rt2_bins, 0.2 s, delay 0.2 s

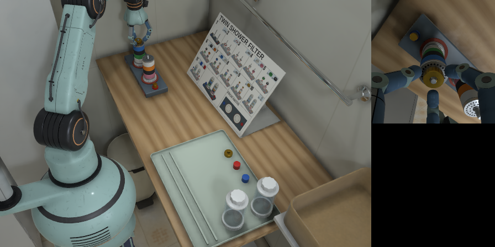R 489 -338 1009, 0 0 -100, -94 -34 0, 38, tips 0 -27 147, 24 13 147, -23 13 147. Base. Camera -811 -107 1950, 63 -22 -75, -32 -95 1

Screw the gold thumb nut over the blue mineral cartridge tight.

0 128 128 128 128 128 212 187 128 128 128 128 128 128 128 128 128 128 128 128
